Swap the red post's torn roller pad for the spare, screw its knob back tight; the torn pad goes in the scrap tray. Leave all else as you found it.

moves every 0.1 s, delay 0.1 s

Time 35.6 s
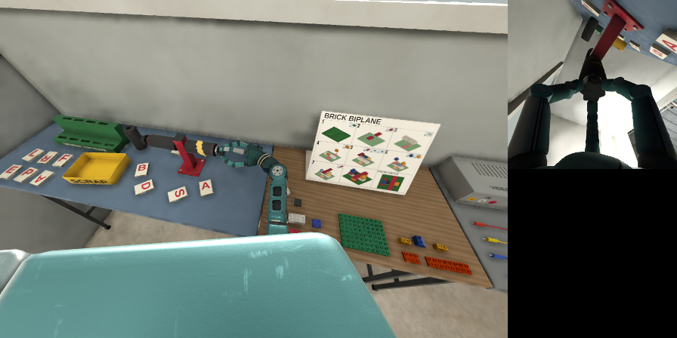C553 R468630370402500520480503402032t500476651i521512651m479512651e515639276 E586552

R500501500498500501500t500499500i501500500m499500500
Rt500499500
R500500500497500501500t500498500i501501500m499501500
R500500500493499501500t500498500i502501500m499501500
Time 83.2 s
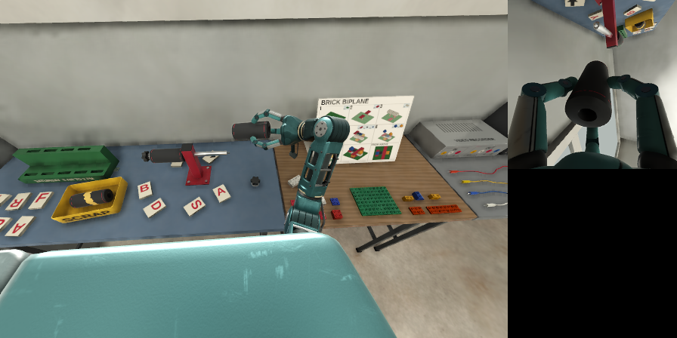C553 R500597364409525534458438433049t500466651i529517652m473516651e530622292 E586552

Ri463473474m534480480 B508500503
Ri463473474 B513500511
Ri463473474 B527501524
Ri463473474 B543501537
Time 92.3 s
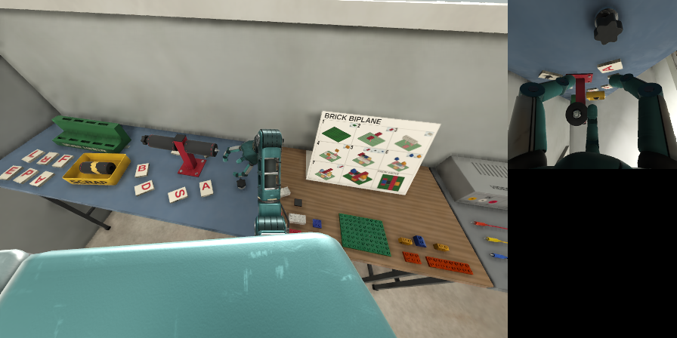C553 R478638359435576504453463420060t500461653i533519652m467519652e508628290 E586552

R503506491502489474500
R504507491503489474500
R504507491503490474500
R504507491502491476500
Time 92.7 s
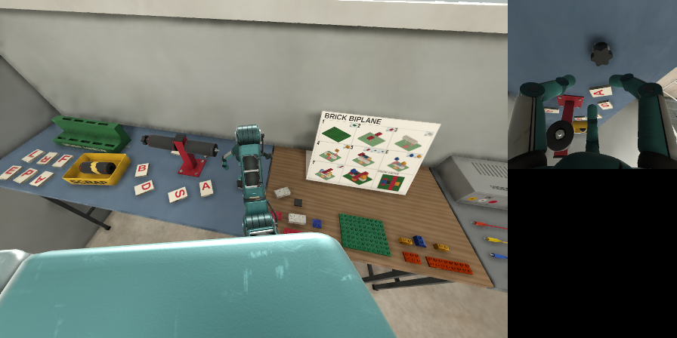C553 R480641355467594499456484411060t500461653i533519652m467519652e500627291 E586552

R504506492502492480500
R504505494501494485500
R504504495501496490500
R503503497500497495500
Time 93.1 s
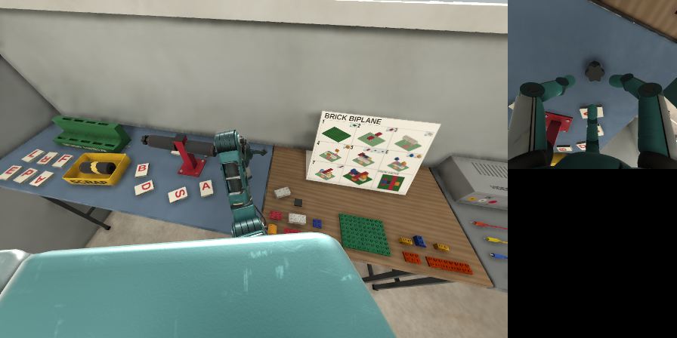C553 R483644352496600500464498407060t500461653i533519652m467519652e493628287 E586552

hold
R500500500500500500500
hold
hold
hold
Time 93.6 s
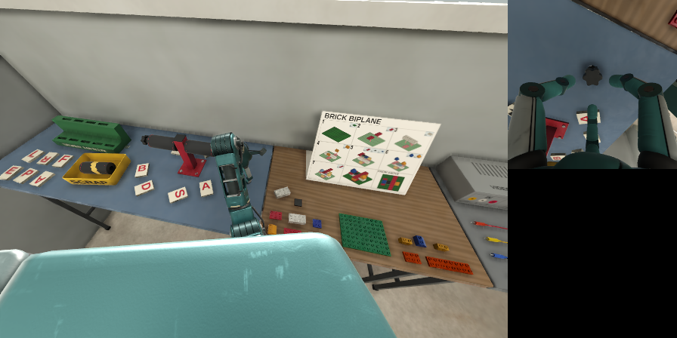C553 R484645351500600500466500406060t500461653i533519652m467519652e493629286 E586552

hold
hold
R500501500
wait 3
R500504500
R500510500
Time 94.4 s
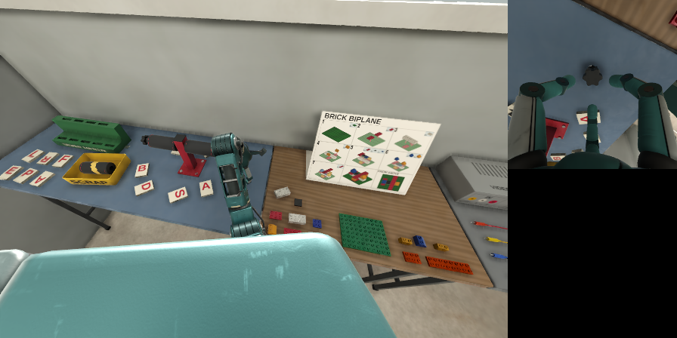C553 R484645351500600500466500406060t500461653i533519652m467519652e493629286 E586552

R500517499500499500500
R500522499t500503500i498499500m502499500
R500523499t500507498i492495498m508495498
R500520500t500502500i498499500m502499500
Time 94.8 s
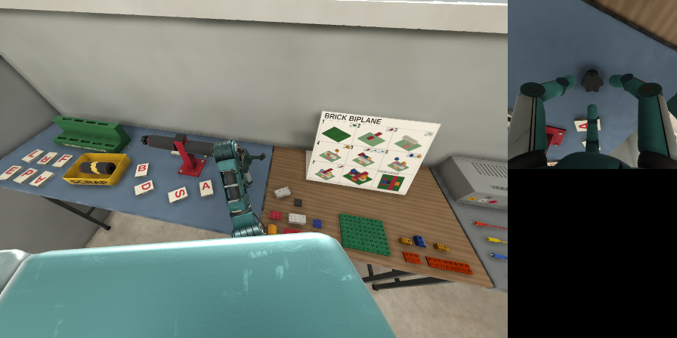C553 R484654351500600500467500406056t500464652i531518652m469518652e494633282 E586552

R500516500t500506500i495497500m505497500
R500512500t500509501i493496501m507496501
Rt500511500i491495500m509495500
Rt500511500i490494500m510494500
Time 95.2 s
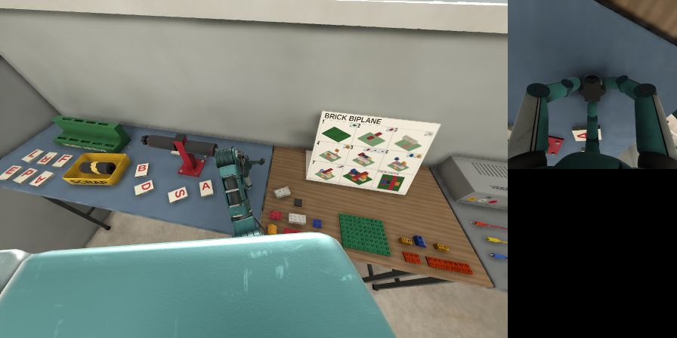C553 R484659351500600500467500406042t500472652i526515652m475515652e495634280 E586552

Rt500510496i487492494m513492494
R500500500t500520490i475485485m524486485
Rt500528484i465480475m534481475
hold
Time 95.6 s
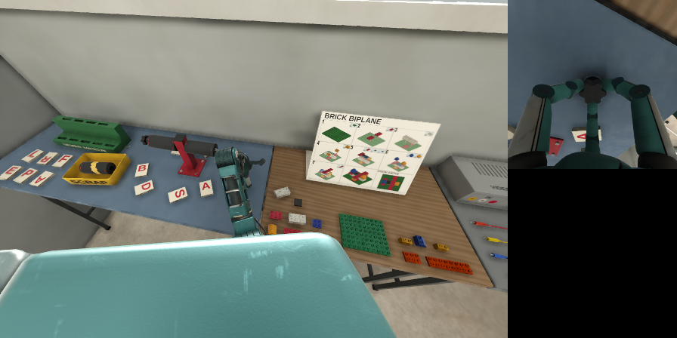C553 R483659351500600500467500406032t500476652i522512652m479512652e495635280 E586552

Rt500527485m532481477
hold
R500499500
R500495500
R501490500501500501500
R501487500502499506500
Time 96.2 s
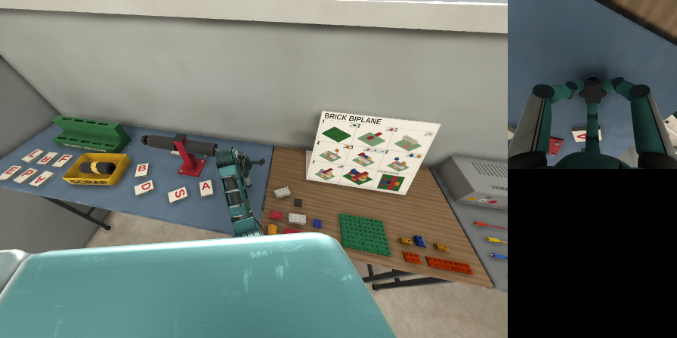C553 R483658351500600500467500406031t500477652i521512652m479512651e495634281 E586552

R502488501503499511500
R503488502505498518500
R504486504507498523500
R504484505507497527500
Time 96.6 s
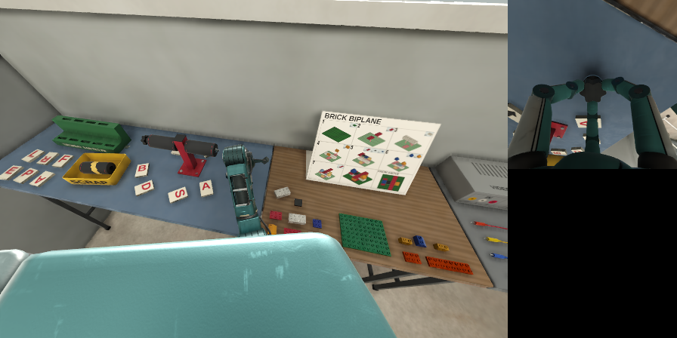C553 R484653352485599505469500405031t500477651i522512652m479512651e499635280 E586552

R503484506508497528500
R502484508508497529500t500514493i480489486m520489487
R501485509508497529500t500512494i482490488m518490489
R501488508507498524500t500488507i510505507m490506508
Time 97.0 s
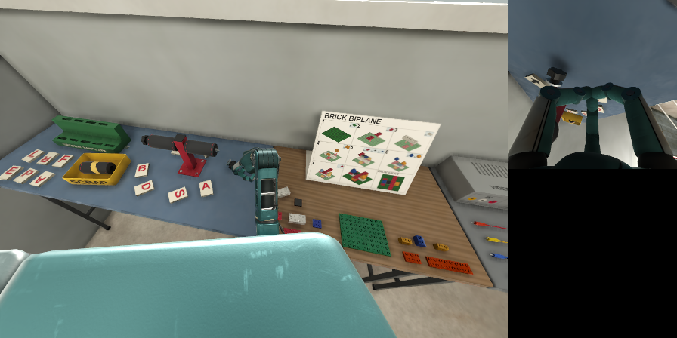C553 R484646355448585514473499404000t500493644i506503644m495503643e509638278 E586552

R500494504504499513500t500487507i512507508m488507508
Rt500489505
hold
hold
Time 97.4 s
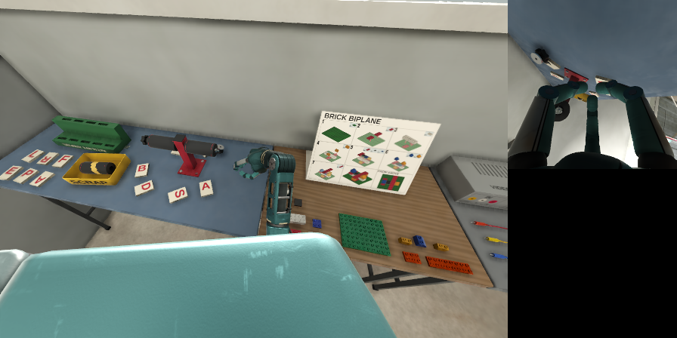C553 R483643357431570517475499403019t500481652i515509652m485508651e514639276 E586552

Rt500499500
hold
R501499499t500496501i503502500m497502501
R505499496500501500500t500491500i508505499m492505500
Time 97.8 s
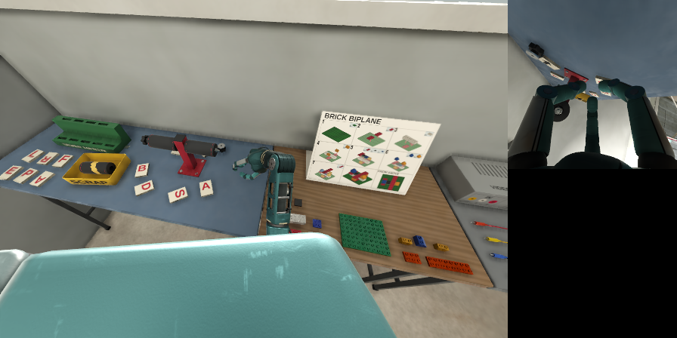C553 R483643357431570517475499403023t500480652i517510653m483510652e514639276 E586552

R511499490499502501500t500486500i512507500m487507500
R520498482498505501500t500487500i512507500m488507500
R530497474497508502500
R539496465495512502500
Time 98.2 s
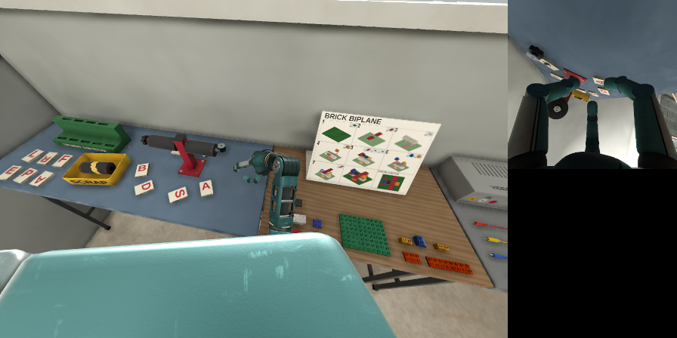C553 R488642353431570519471498404048t500467652i527516653m473516652e516641273 E586552

R545496460494515503500
R548496458493517503500
R547496458493516503500
R541496463494513502500
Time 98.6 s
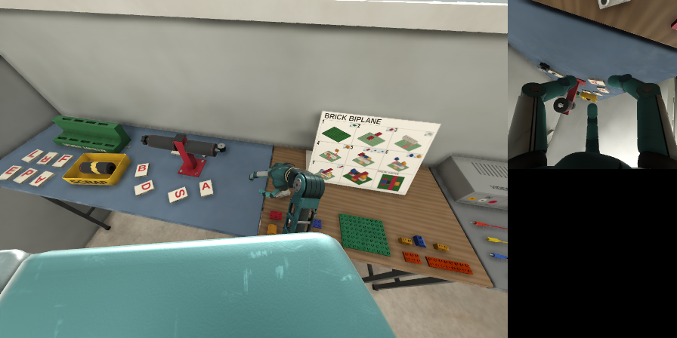C553 R508640336434569529450488414056t500464653i532518653m469518653e522646260 E586552

R533497470495509502500
R523498480497505501500
R514499488498503501500
R506499495499501500500
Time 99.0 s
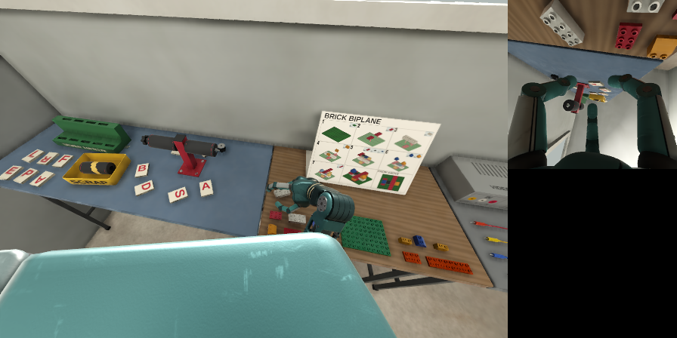C553 R520639325436569534440483422056t500464653i532518653m469518653e525647256 E586552

R502500498
hold
R500500500
B500500498
B500500488
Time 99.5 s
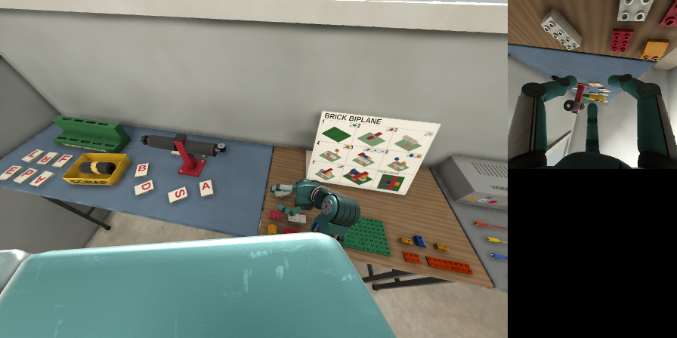C553 R521639324436569534440482422056t500464653i532518653m469518653e526647255 E586552

B500500471
R501500500 B500500452
B500500440
R501500499 B500500436
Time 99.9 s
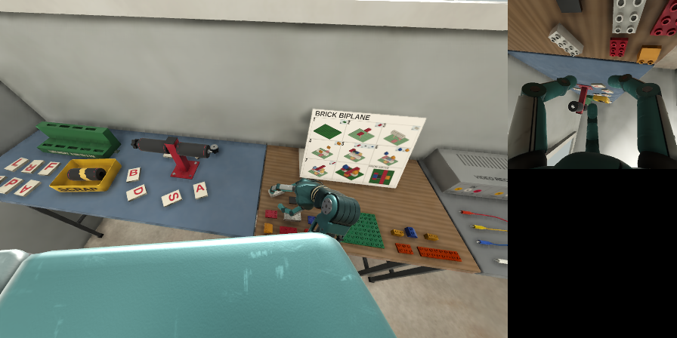C553 R522639324436569533440482422056t500464653i532518653m469518653e527647255 E586552

B501500441
B501500452
B501500469
B499500487
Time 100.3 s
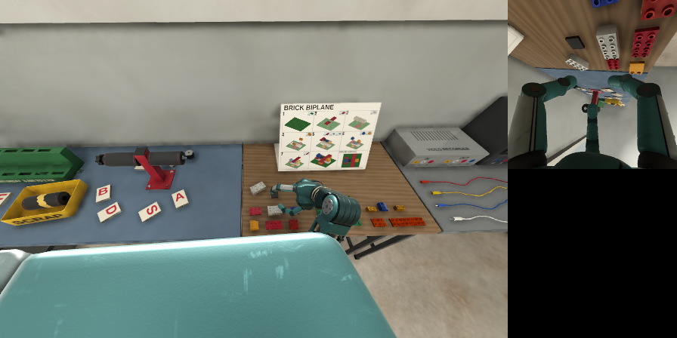C553 R522639324436569534440482422056t500464653i532518653m469518653e526647256 E586552

R499500501 B492500499
B480500503
B467500505
R496499499 B455499508
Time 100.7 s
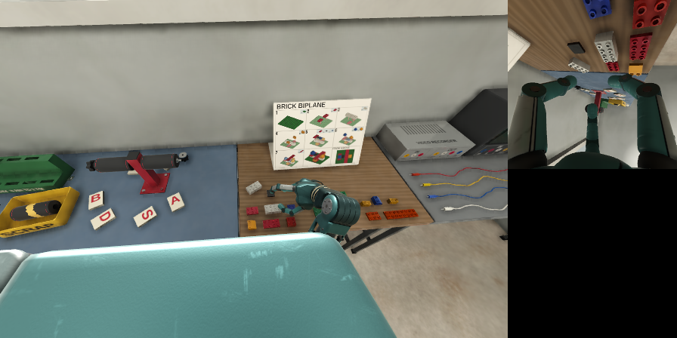C553 R521639324436569533440482422056t500464653i532518653m469518653e524647255 E586552

B446499508
B439499507
B435499505
B433498505
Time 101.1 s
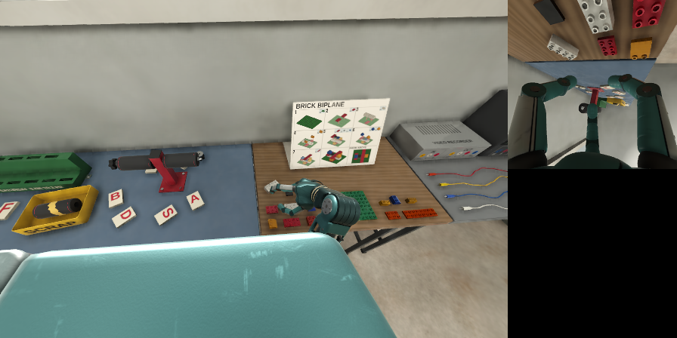C553 R521639324436569533440482422056t500464653i532518653m469518653e526647256 E586552

B434498504
B438498502
B445499500
B454499499
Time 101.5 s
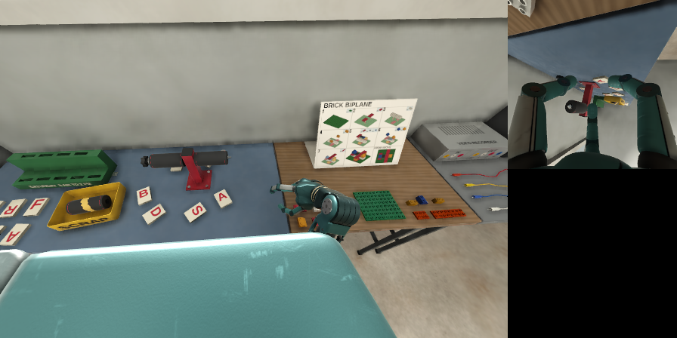C553 R522639324436569533440483422056t500464653i532518653m469518653e526647256 E586552

B465499499
B478499499
B491499499
B499499502
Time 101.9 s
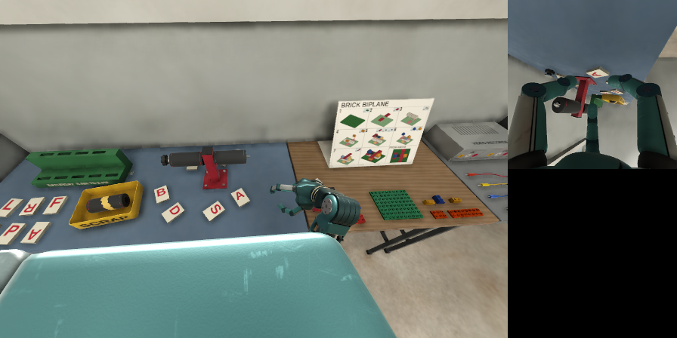C553 R522639324436569534440483422056t500464653i532518653m469518653e527647256 E586552

B501499510
B500499520
B500499531
B500499539
